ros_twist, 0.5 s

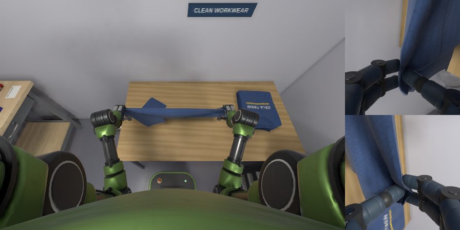R 507 -317 298, 84 0 -54, 54 0 84, 0, tips 0 -6 142, 12 7 144, -12 8 145. L 505 298 297, 84 0 -54, -54 0 -84, 0, tips 0 8 142, 12 -9 145, -12 -8 145. Base. Head 0 62. Camera 97 0 1003, 47 0 -88, 0 -100 0

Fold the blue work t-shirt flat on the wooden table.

right_twist: {linear: {x: 0.025, y: 0.000, z: 0.086}, angular: {x: 0.00, y: -0.21, z: 0.00}}
right_gripper: {position: 0.000}
right_thumb: {thumb_x: 0.000, thumb_y: 0.000, thumb_z: 0.000}
right_index: {index_x: 0.000, index_y: 0.000, index_z: 0.000}
right_middle: {middle_x: 0.000, middle_y: 0.000, middle_z: 0.000}
left_twist: {linear: {x: 0.025, y: 0.001, z: 0.087}, angular: {x: 0.00, y: -0.21, z: 0.00}}
left_gripper: {position: 0.000}
left_thumb: {thumb_x: 0.000, thumb_y: 0.000, thumb_z: 0.000}
left_index: {index_x: 0.000, index_y: 0.000, index_z: 0.000}
left_middle: {middle_x: 0.000, middle_y: 0.000, middle_z: 0.000}
cmd_vel: {linear: {x: 0.000, y: 0.000}, angular: {z: 0.000}}
head: {pan: 0.00, tilt: 0.00}
